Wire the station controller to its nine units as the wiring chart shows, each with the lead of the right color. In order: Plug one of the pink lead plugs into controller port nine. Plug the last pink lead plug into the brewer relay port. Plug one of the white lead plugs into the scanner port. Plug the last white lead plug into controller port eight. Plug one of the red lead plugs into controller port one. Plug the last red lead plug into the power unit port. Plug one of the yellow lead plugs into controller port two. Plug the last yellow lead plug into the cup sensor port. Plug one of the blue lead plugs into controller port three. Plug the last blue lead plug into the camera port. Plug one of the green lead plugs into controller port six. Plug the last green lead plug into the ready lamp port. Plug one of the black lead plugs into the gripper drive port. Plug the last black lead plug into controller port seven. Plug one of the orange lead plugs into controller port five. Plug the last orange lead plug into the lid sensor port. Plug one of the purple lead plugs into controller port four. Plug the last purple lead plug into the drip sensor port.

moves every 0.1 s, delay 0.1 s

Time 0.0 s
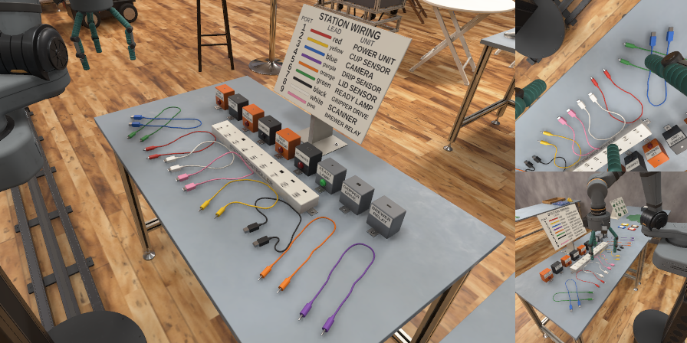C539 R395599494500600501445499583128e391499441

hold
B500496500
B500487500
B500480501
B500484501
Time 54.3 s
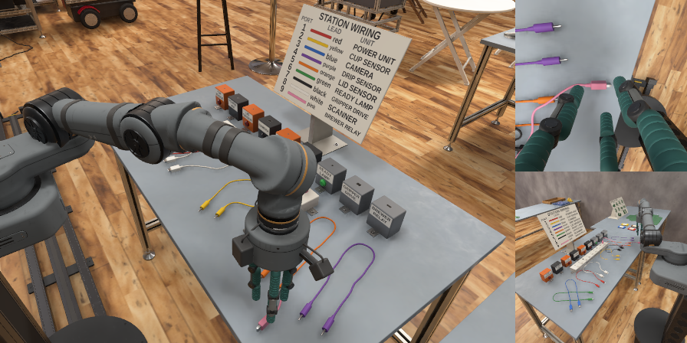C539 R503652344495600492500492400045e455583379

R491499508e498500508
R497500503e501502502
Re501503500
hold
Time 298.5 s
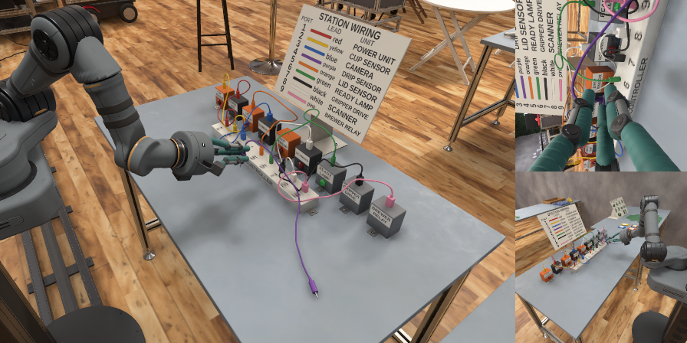C539 R488640445573535559527564428015e416559409

R483508558510507485500e497541539
R488512558508506487500
R499517556505504492500
R510521553502501496500
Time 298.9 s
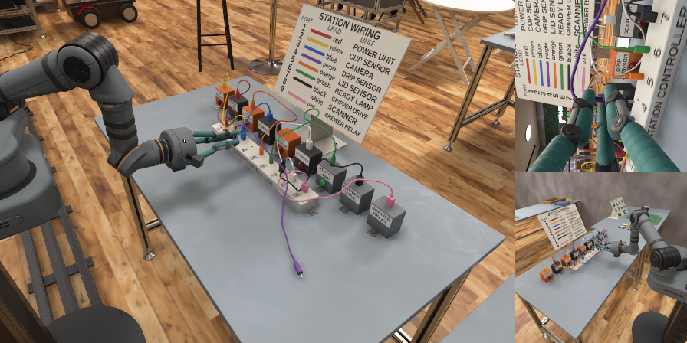C539 R483645469582514555533567434015e417577428

R517520545
R520515535
R519510525500500500500
R517505517
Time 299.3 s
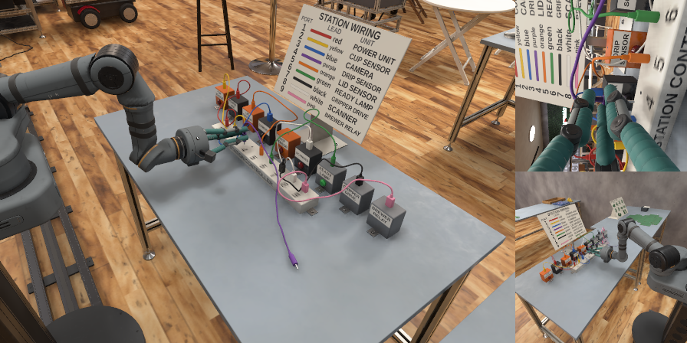C539 R490652483583512555534567434015e421584440

R511502510
hold
hold
hold
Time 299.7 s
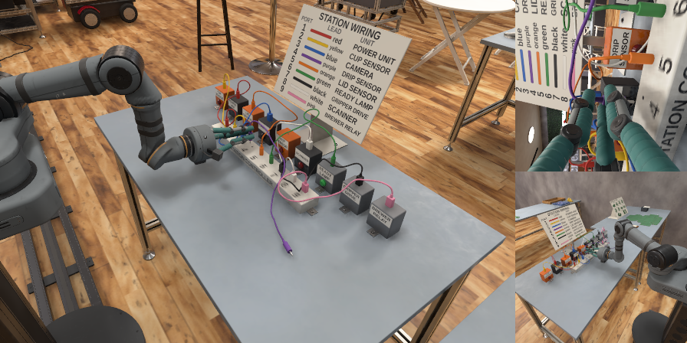C539 R493653486583512555534567434015e423586444

hold
hold
hold
R501498500
hold
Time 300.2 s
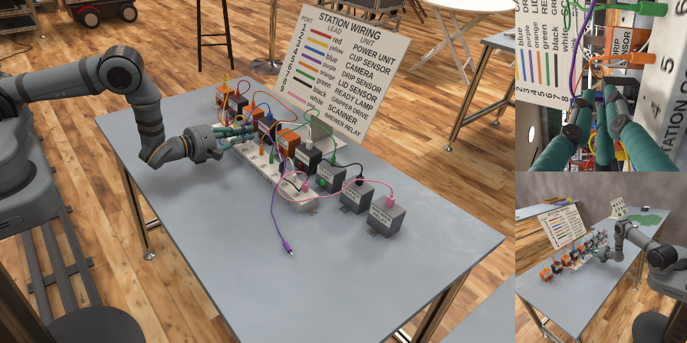C539 R494653486583512555534567434015e423586444

hold
hold
R501502501499499499500
R502504501497499498500
R502505500496500497500
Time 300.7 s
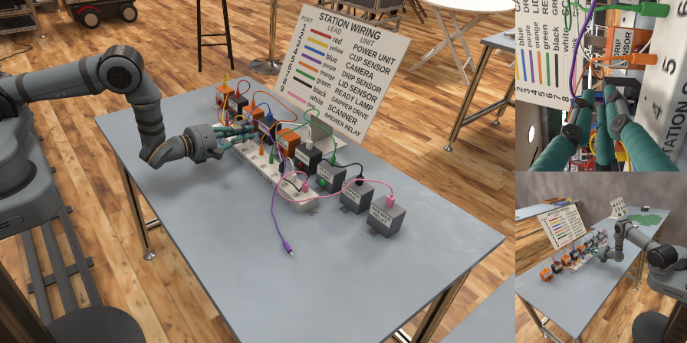C539 R494653486582512555535566434015e423586443

R502505500496500498500
R501506500498500499500
R500507500
R500509500
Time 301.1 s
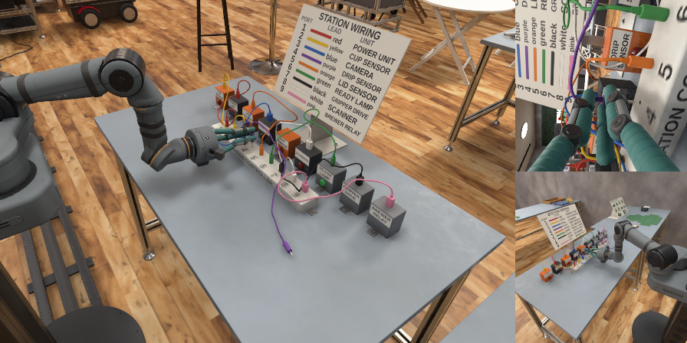C539 R495656486583512555537562431015e424589444

R500509500
R500506500e498507499
hold
hold
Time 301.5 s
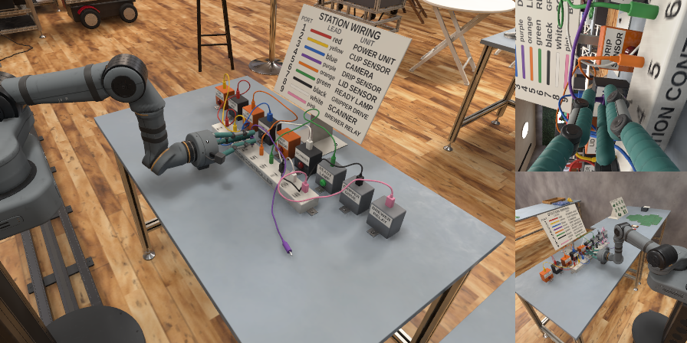C539 R495658486583511555537562431015e424592444

hold
R500508500499500501500
R500512500499500502500
R501514500
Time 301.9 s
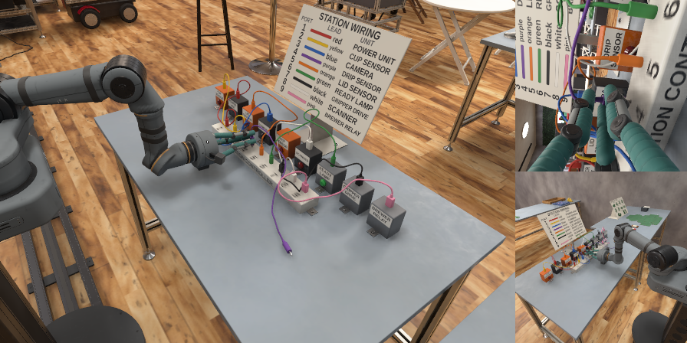C539 R495659486583512555537562431015e424592444

R500516500499500503500
R500517500498500502500
R499514501497500501500
R499514501495500502500
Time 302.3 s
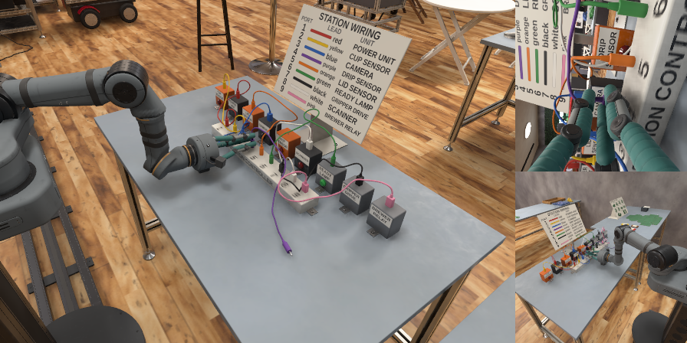C539 R495660486583510555538563432015e425596444

R500513501495500504500
R500507501497500503500
R499501500499500502500
R499500500
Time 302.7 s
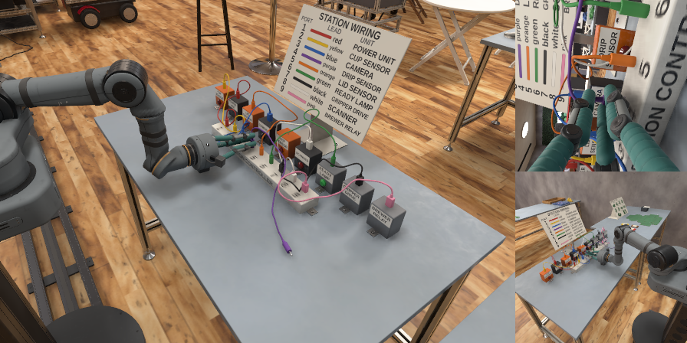C539 R495660486583511555538562431015e424595444

hold
R499500500500500500500
hold
hold
